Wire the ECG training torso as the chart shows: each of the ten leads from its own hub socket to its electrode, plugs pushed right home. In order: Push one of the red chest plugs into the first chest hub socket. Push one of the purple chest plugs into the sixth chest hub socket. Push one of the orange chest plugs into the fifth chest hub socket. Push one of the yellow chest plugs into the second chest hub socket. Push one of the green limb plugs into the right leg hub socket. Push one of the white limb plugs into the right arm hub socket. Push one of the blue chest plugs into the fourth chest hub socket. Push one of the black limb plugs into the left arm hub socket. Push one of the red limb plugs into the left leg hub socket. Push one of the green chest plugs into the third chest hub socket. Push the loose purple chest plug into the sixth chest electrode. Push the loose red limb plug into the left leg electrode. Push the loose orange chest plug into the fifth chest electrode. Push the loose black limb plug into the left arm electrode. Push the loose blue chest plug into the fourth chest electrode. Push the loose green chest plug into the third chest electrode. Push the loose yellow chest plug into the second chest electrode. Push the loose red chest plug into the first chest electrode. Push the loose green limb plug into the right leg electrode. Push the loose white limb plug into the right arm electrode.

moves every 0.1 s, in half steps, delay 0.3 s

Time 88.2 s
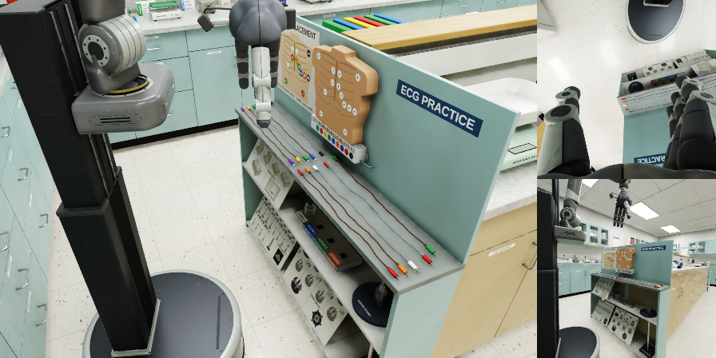C534 R493571433500600500492500600152t500408676i530590678m500590678r470590678e417465485

hold
Ri500503499r500503499
Ri500513494r500513494
Ri500520490r500520490
Ri500527483r500527483
Ri500521485r500521485
Ri500514489r500514489
Ri500507494r500507494
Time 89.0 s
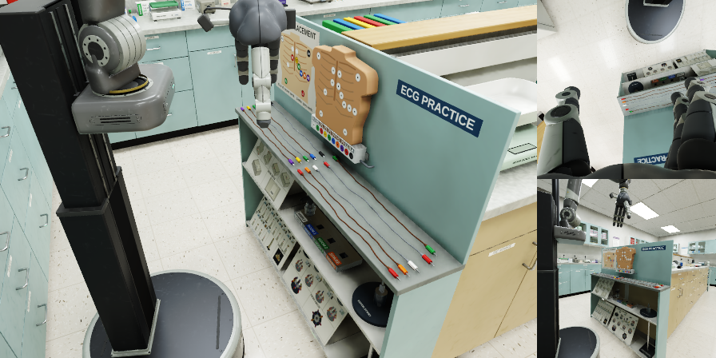C534 R493571433500600500492500600152t500407676i530610668m500590678r470610668e417465485

hold
Rt500501500m500499500
R498500505t500509500m500491500
R498498513t500512500m500488500
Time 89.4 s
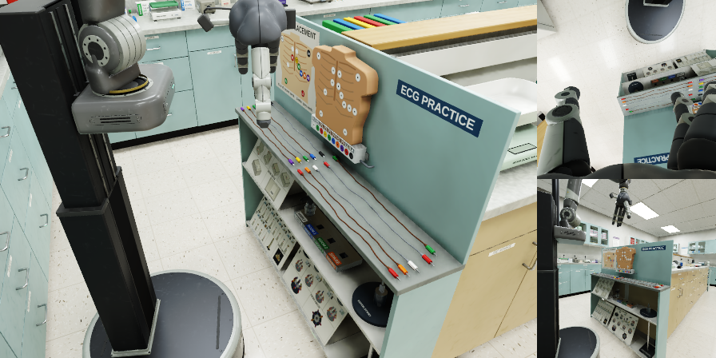C534 R493571433500600500492500600152t500407676i530624657m500590678r470624657e417465485

R498496513t500511499m500489499
R497498508t500509499m500490499
Rt500507500m500489500
Rt500507500m500488500
Rt500507500m500488500
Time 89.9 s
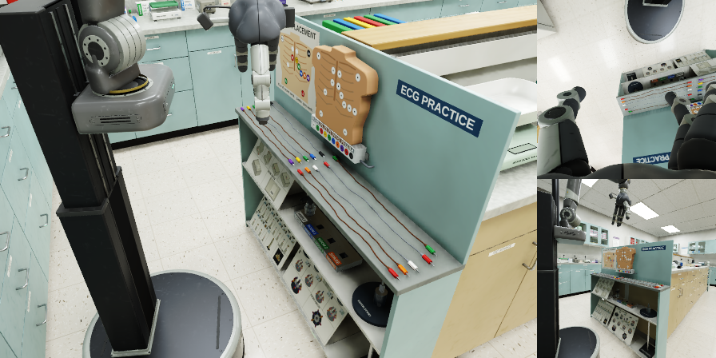C534 R492570435500600500492500600133t500420676i530625657m500576678r470625657e416465486

Rt500507500m500488500
Rt500508500m500488500
Rt500508499m500488500 B501500497
Rt500509500m500488500 B503500488
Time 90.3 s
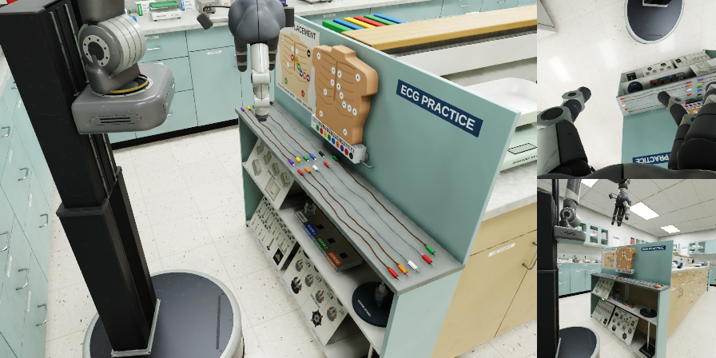C534 R492570435500600500492500600110t500428676i530625657m500562678r470625657e416465486

Rt500509500m500488500 B505500477
Rt500510500m500488500 B508500466
R501500497t500510500m500488500 B511500455
Rt500510500m500488500 B513499446
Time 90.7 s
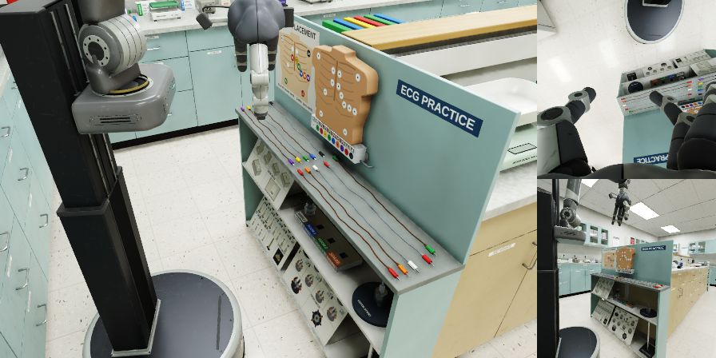C534 R492570433500600500494500600087t500437676i530625657m500547678r470625657e417465485

Rt500510500m500488500 B515499438
R499500498t500511500m500488500 B516499433
Rt500512500m500494500 B517499429
Rt500512500m500495500 B518499425
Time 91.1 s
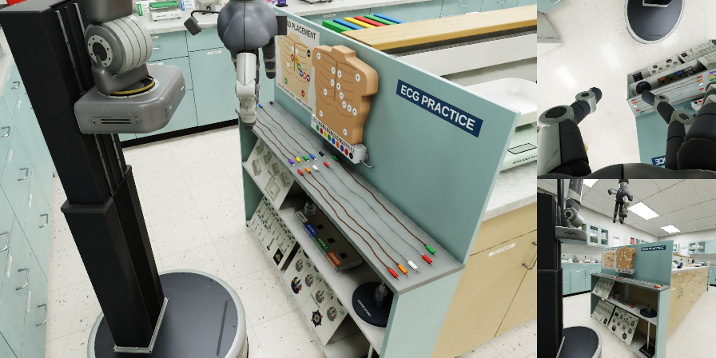C534 R486570416500600500512500599058t500449676i530625657m500531678r470625657e421465481

Rt500512500m500496500 B519499423
Rt500513500 B518499424
Rt500513500 B518499426
Rt500504499i500499501m500494498r500499501 B517499430
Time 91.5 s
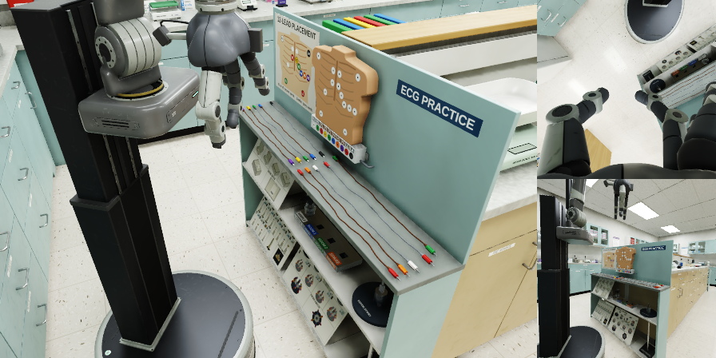C534 R476570398500600500531500595039t500461676i530625657m500524678r470625657e426465473

Rt500511496i500495505m500481493r500495505 B515499436
Rt500504499i500500501m500497499r500500501 B513499444
Rt500511497i500496503m500490496r500496503 B512499453
Rt500500502i500502498m500511504r500502498 B510499463
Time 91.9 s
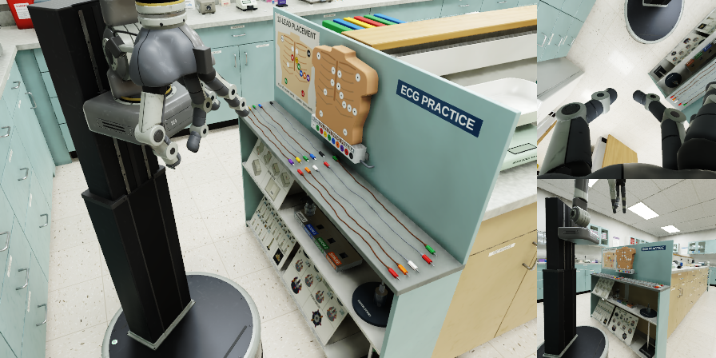C534 R461570381500600500551500586022t500472676i530624657m500518677r470624657e428465466

Ri500504496r500504496 B507500473
R501500502i500505496r500505496 B504500484
R502500504i500505496r500505496 B499500494
B490500499
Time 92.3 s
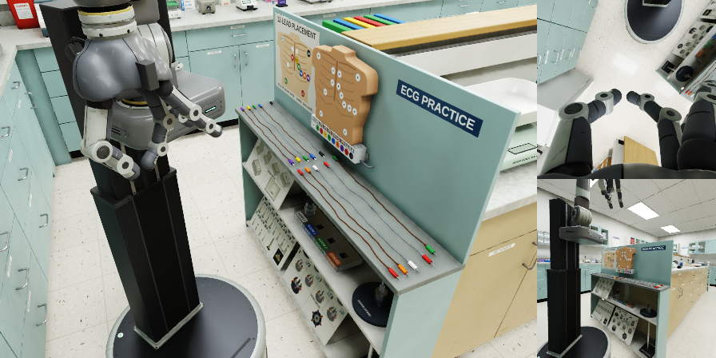C534 R450570372500600500563500578012t500479675i530619662m500514676r470619662e429465461

B477500501
B463500500
B452500500
B445500499
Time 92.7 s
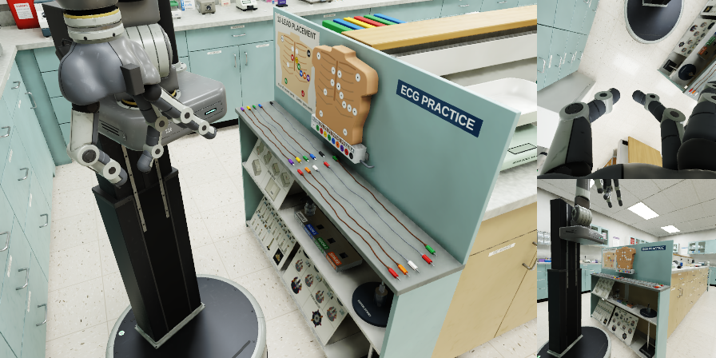C534 R447571373500600500564500577020t500477676i530623658m500520678r470623658e426465464

B442500499
B443500499
B447500500
B455500500
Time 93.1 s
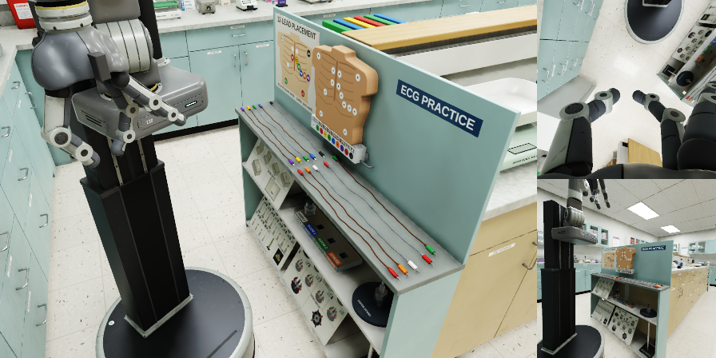C534 R427571389500600500564500577020t500477676i530623658m500521678r470623658e408465479

B467500500
B481500500
R504502495 B493500501
B500500506
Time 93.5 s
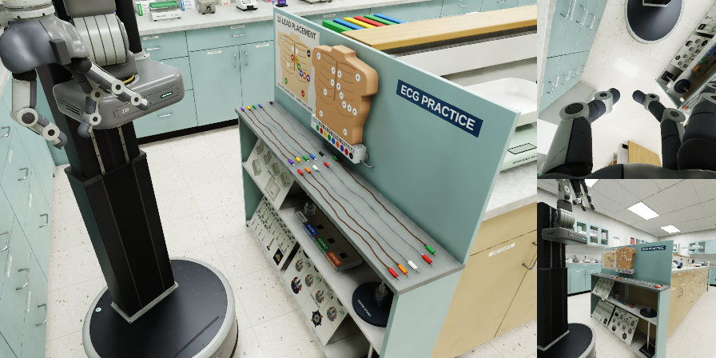C534 R413570401500600500564500577020t500477676i530623658m500521678r470623658e393465492

B501500515
B500500524
B500500533
R501500502 B500500541
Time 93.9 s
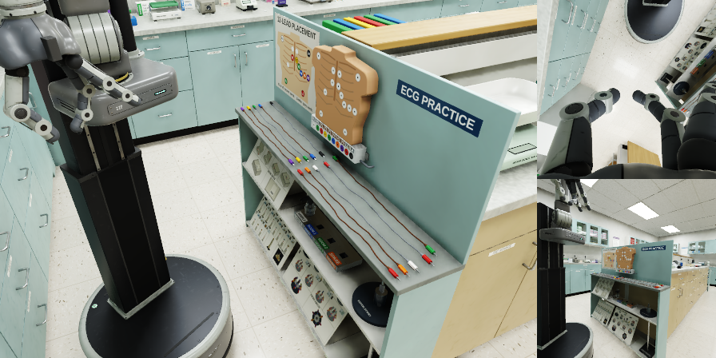C534 R412571403500600500563500577020t500477676i530623658m500521678r470623658e392465493

B500500548
R503500501 B500500554
B500500560
B499500566
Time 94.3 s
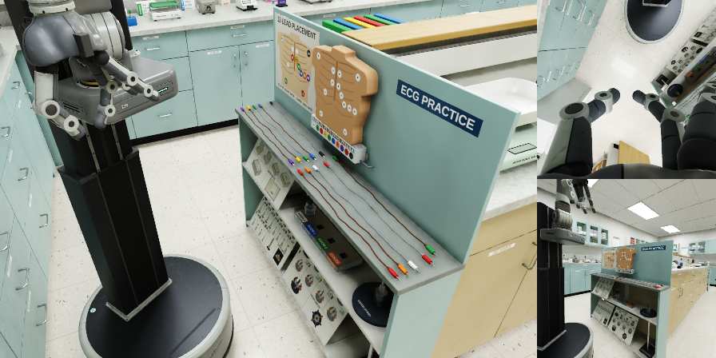C534 R424571408500600500554500584020t500477676i530623658m500521678r470623658e394465495

B499500571
B500500575
B500500578
B500500579
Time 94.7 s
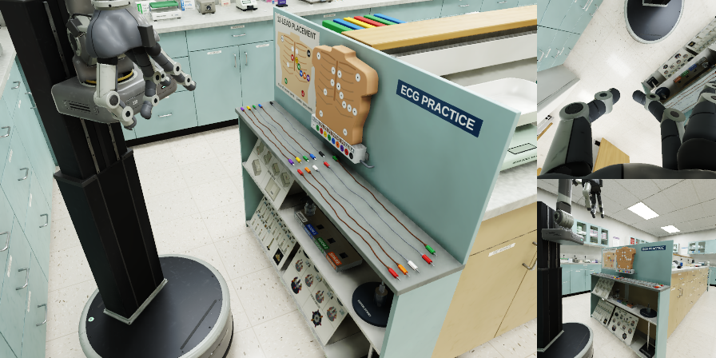C534 R444571419500600500537500593020t500477676i530623658m500521678r470623658e398465499

B500500580
B499500580
B499500580
B500500578
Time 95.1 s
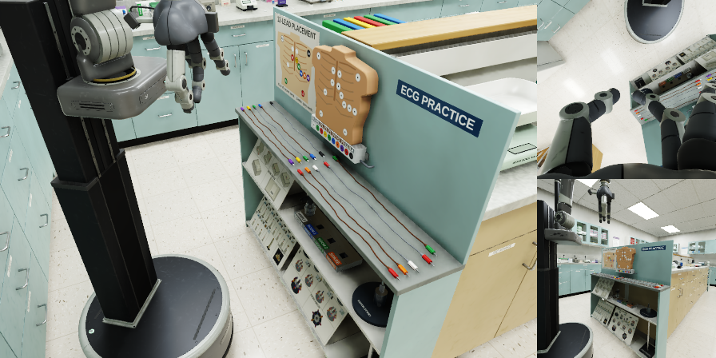C534 R465571438500600500514500599020t500477676i530623658m500521678r470623658e401465505

B500500574
B499500571
B499500567
B500500561
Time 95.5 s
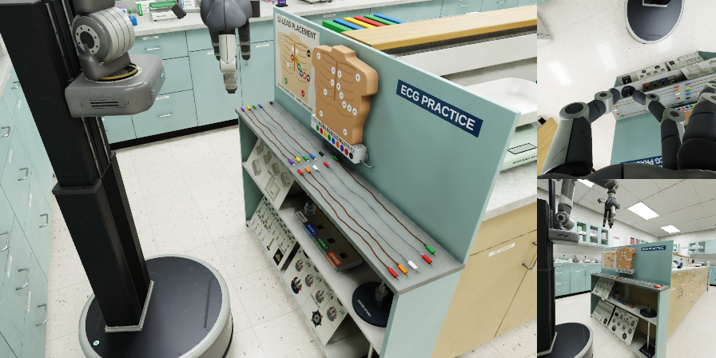C534 R480571462500600500490500599020t500477676i530623658m500521678r470623658e402465511

B500500554
B500500548
B500500540
B500500533
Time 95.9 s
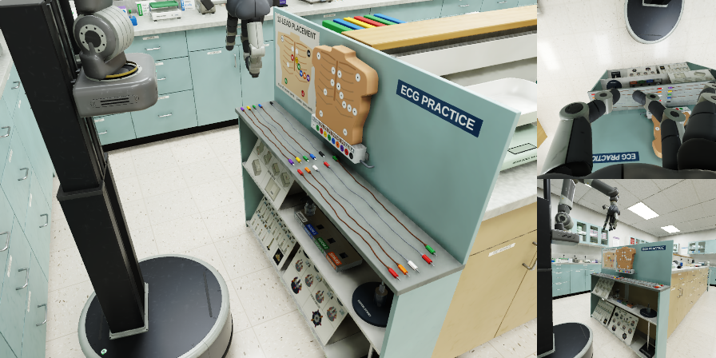C534 R488571484500600500470500595020t500477676i530623658m500521678r470623658e402465516

B500500524
R501500497 B500500516
hold
hold
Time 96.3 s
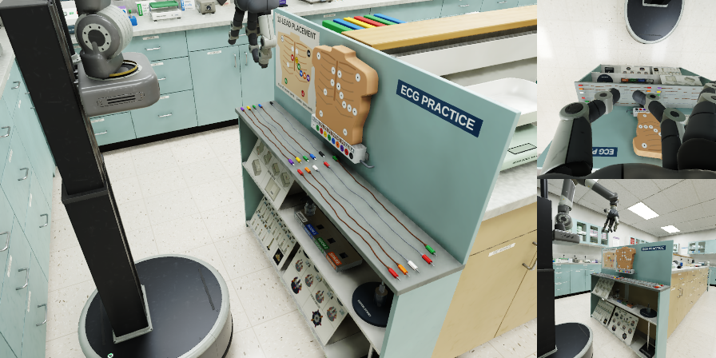C534 R491571498500600500459500591020t500477676i530623658m500521678r470623658e402465519

hold
hold
hold
hold
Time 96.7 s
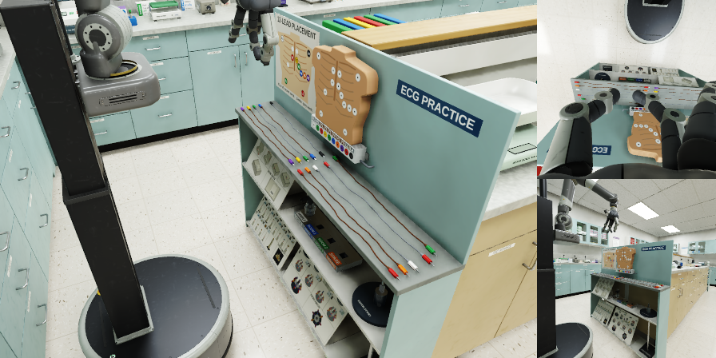C534 R492571499500600500457500590020t500477676i530623658m500521678r470623658e402465520

R504500503501502497500
R510500506503506496500
R515500510503510494500
R521500514506512490500
R524500519508516489500
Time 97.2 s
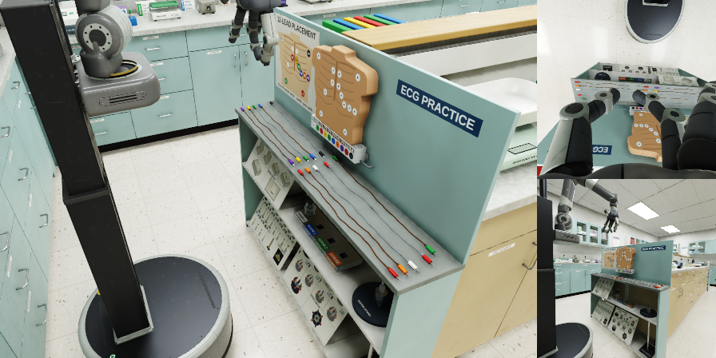C534 R492571500501600501459500591020t500477676i530623658m500521678r470623658e402465519

R529498521509520486500
R536496522512522485500
R539494522513526482500
R543490522517530480500
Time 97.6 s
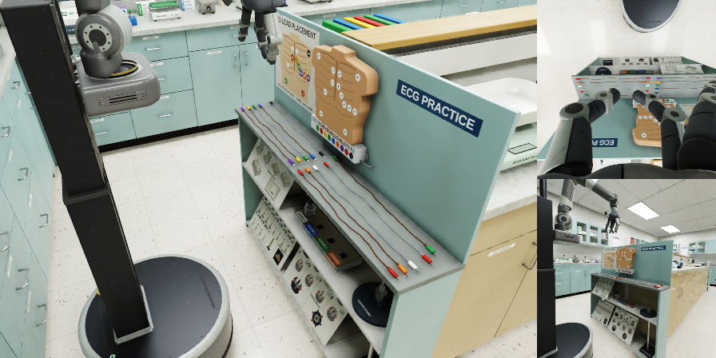C534 R497571503508600505469498595020t500477676i530623658m500521678r470623658e402465520

R549486524518534479500
R554482521520538478500
R557478522524542476500
R558474517525544475500
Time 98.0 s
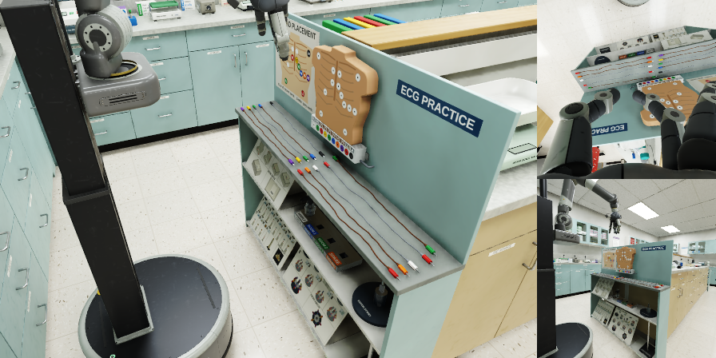C534 R507569509523597512490490599020t500477676i530623658m500521678r470623658e402465520

R558470512528548476500
R559466505530552475500
R558462499533552476500
R556460491535554477500
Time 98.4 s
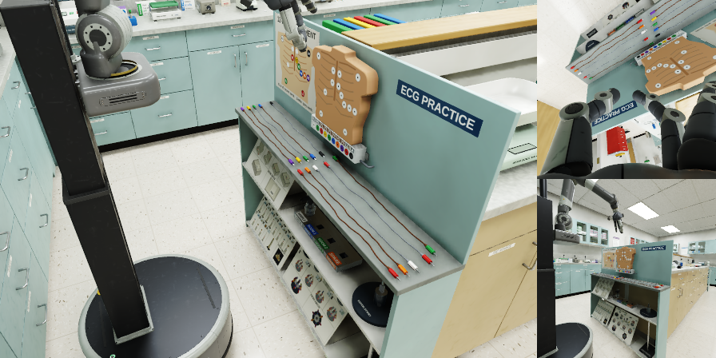C534 R520564513543588518519472594020t500477676i530623658m500521678r470623658e401465520

R553458481535558477500
R548458475537560476500
R542458469540560477500
R535460459542560478500
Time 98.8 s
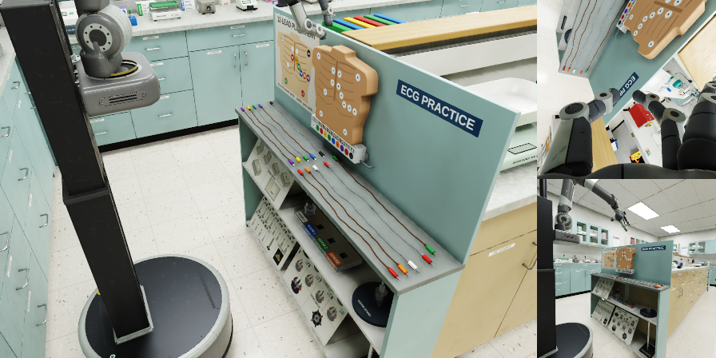C534 R534555512564575516547445569021t500477676i530623658m500521678r470623658e400465520

R527462452542562478500
R519466445541562479500
R510470443541560479500
R503474442542560480500
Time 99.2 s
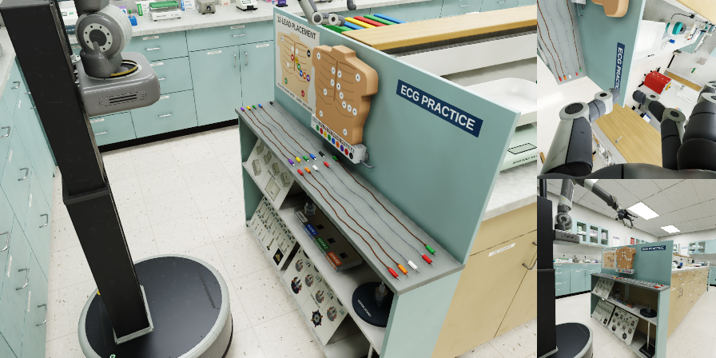C534 R543546504580560504558422522021t500477676i530623658m500521678r470623658e399465520

R496478450540556481500
R493480461540552481500
R488486468540550481500
R484492470536548483500
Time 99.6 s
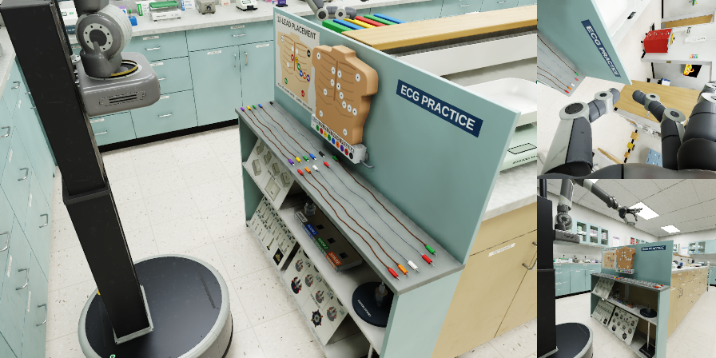C534 R545541491585550483544415470021t500477676i530623658m500521678r470623658e398464520

R481496472535546486500
R478500475534542487500
R475504479529540487500
R475508482526538489500
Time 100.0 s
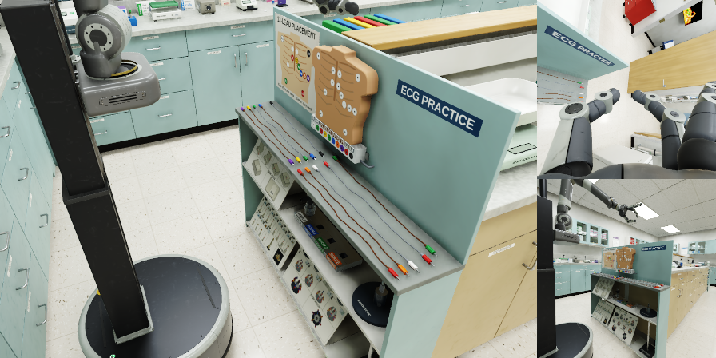C534 R542538484582547467516426434021t500477676i530623658m500521678r470623658e396464520

R476510483525534491500
R476510485523530492500
R476508488519526492500
R477508492515524494500
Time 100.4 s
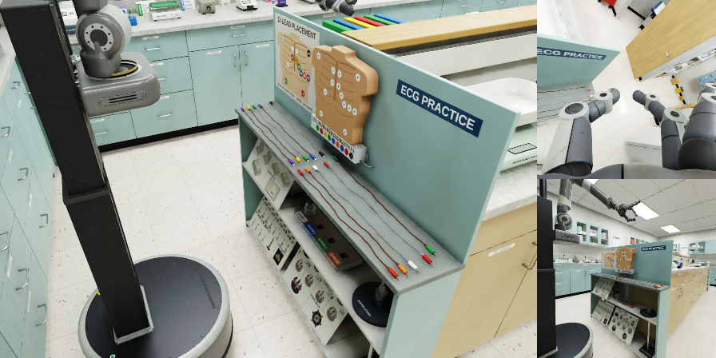C534 R536539479574549454487443419021t500477676i530623658m500521678r470623658e395464520

R482508496513520495500
R487508498510516497500
R489506497506512499500
R492504497504506500500
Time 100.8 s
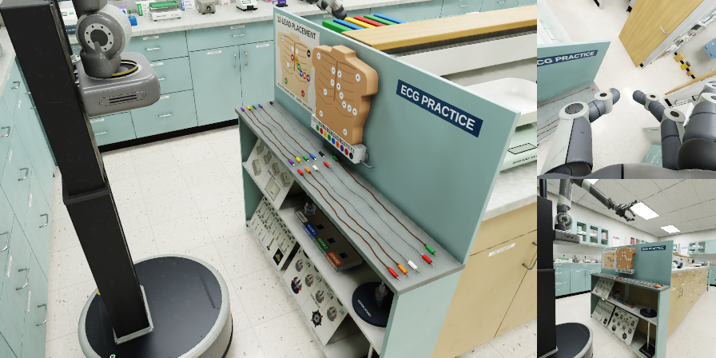C534 R531541477568552447468457416021t500477676i530623658m500521678r470623658e395464520

R496502497503502501500
hold
hold
hold
